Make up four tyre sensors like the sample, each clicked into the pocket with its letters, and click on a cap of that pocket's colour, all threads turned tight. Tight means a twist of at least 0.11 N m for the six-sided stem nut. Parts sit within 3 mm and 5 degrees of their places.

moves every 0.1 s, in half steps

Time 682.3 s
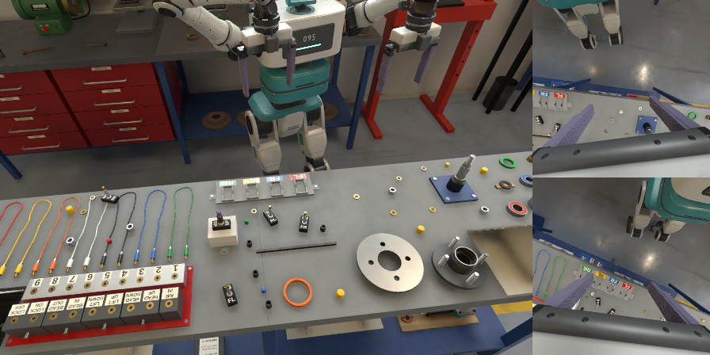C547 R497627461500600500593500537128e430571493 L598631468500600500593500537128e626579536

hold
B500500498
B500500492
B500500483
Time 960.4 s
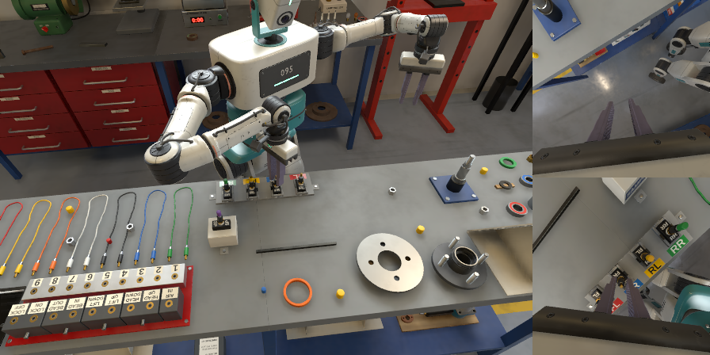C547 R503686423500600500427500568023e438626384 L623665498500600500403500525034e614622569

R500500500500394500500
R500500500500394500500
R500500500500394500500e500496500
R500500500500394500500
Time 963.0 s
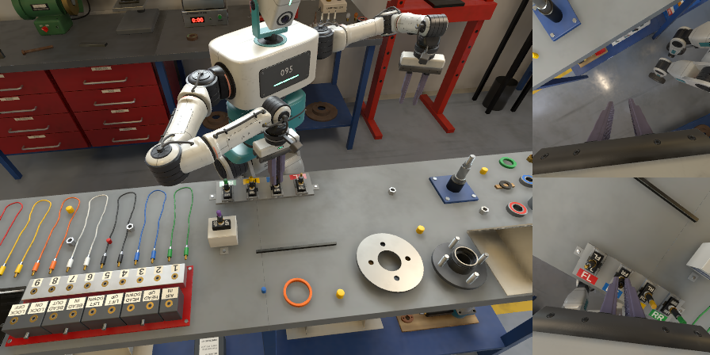C547 R503686423500600500408500461013e439627384 L623665498500600500403500525034e614622569

R500500500500606500500
R500500500500606500500e502494501
R500500500500606500500
R500500500500604500500
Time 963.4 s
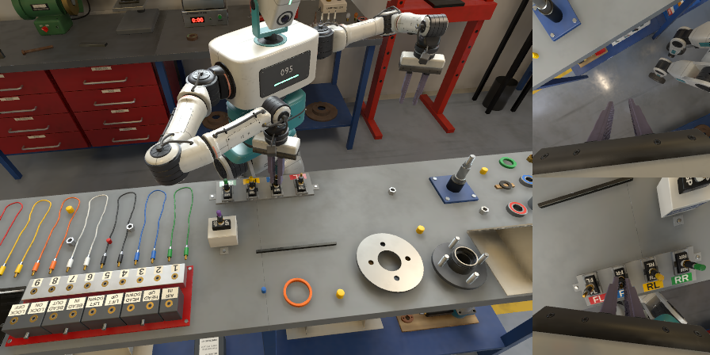C547 R502686423500600500408500539013e438626384 L623665498500600500403500525034e614622569

R500500500500604500500
R500500500500606500500e500490500
R500500500500606500500
R500500500500606500500
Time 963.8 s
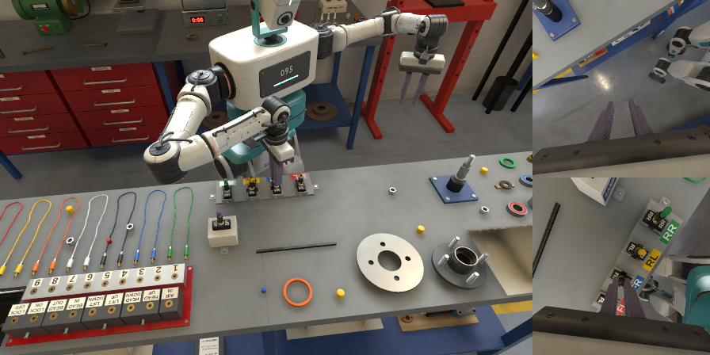C547 R502686423500600500455500589013e438625384 L623665498500600500403500525034e614622569

R500500500500606500500
R500500500500606500500
R500500500500606500500
R500500500500606500500
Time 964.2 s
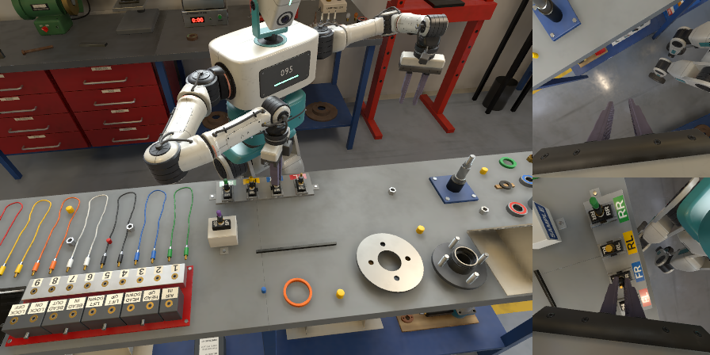C547 R502686423500600500533500594013e438625384 L623665498500600500403500525034e614622569

R500500500500606500500e501492498
R500500500500606500500
R500500500500606500500
R500500500500606500500
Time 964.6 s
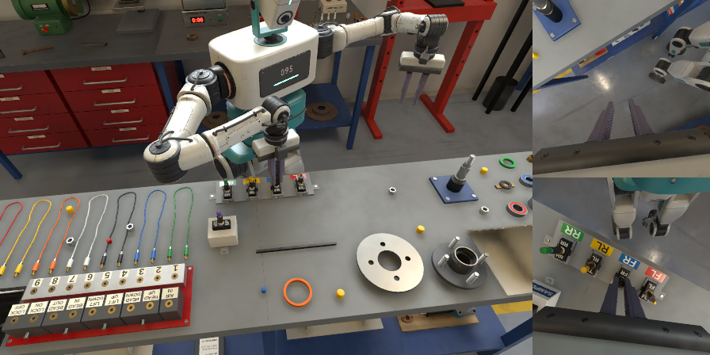C547 R503686423500600500595500532013e438624384 L623665498500600500403500525034e614622569

R500500500500606500500e502490501
R500500500500604500500
R500500500500604500500
R500500500500582500500
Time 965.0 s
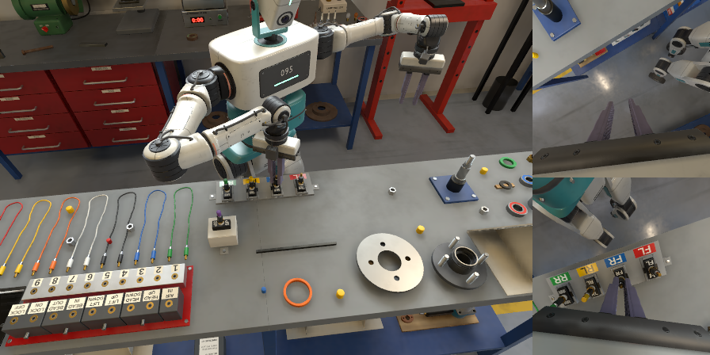C547 R503686423500600500593500464013e438623384 L623665498500600500403500525034e614622569

R500500500500540500500
hold
hold
R500500500500500500510
hold
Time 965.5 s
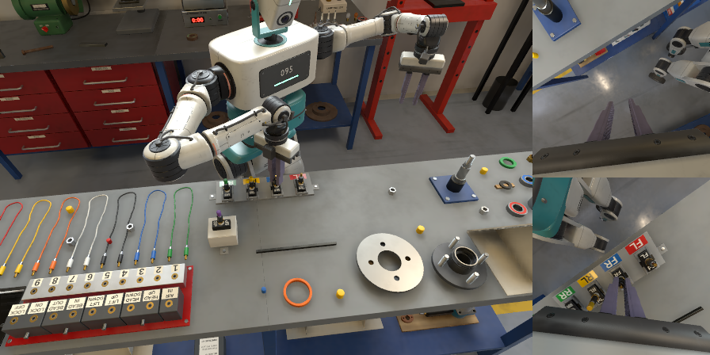C547 R503686423500600500580500440013e438623384 L623665498500600500403500525034e614622569

hold
hold
R500500500500492500500
R500500500500454500500
